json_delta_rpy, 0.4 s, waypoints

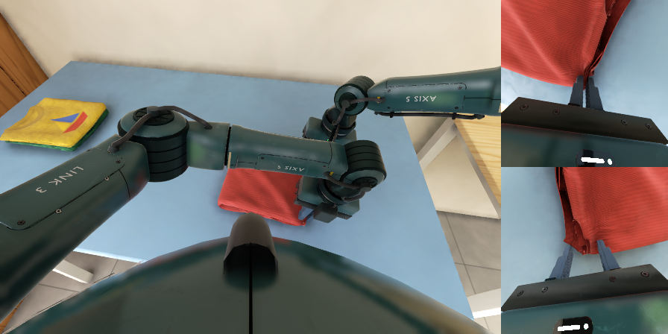R 492 -160 810, 1 19 -98, 21 96 19, 46. L 347 -125 800, 8 20 -98, -20 -95 -22, 7. Base. Head 0 52. Camera 104 0 1287, 62 0 -79, 0 -100 0

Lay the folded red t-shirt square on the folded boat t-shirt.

{"right": {"position": {"x": 0.4, "y": -10.7, "z": -2.3}, "rotation": {"roll": -1.3, "pitch": -0.9, "yaw": 0.1}, "grip": 0.54}, "left": {"position": {"x": 0.8, "y": 1.6, "z": -3.6}, "rotation": {"roll": 0.1, "pitch": 0.1, "yaw": 0.1}, "grip": 0.05}, "base": {"forward": 0.0, "left": 0.1, "turn_left": 0.0}, "head": {"pan": 0.1, "tilt": 0.0}}
